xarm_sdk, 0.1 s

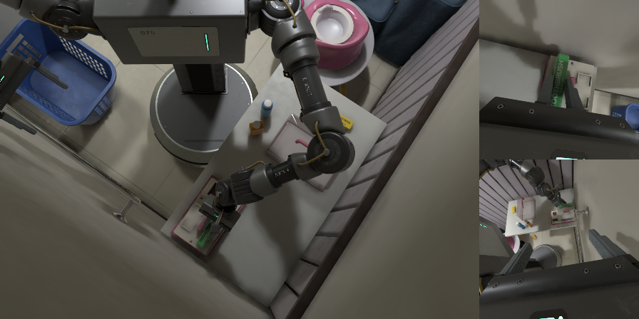R 336 -270 545, 37 60 -71, 85 -52 0, 110. L 604 67 126, 48 -34 -81, -58 -82 0, 23. Base. Camera 617 144 1445, -17 1 -99, 1 100 1
right.set_servo_cartesian([336.5, -270.4, 545.0, -179.9, -44.9, 58.5])
right.set_gripper_position(850)
left.set_servo_cartesian([604.0, 66.6, 125.8, -179.9, -36.2, -35.3])
left.set_gripper_position(178)
base.move(0.0, 0.0, 0.0)

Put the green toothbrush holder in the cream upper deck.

right.set_servo_cartesian([336.6, -270.3, 545.0, -179.9, -44.9, 58.5])
left.set_servo_cartesian([604.1, 66.5, 117.7, -179.5, -36.2, -36.0])
left.set_gripper_position(0)
base.move(0.1, 0.0, 0.0)
